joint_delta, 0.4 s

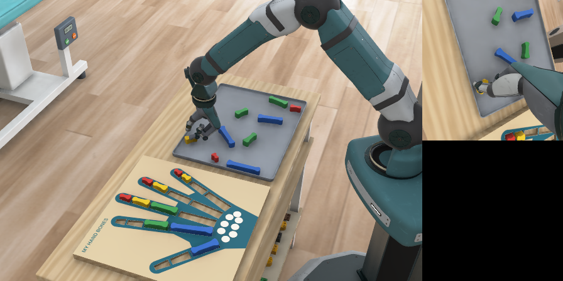R joints 40 38 99 43 145, 482 -342 32, 60 -5 -80, -80 6 -60, 0, tips 55 41 118, 21 45 120, 5 41 64. Torso joints 530. Base. Camera 727 819 1001, -19 -75 -64, -97 25 0

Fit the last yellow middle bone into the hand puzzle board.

R500515501483496500t500499500i500500500m500499500 B500500500
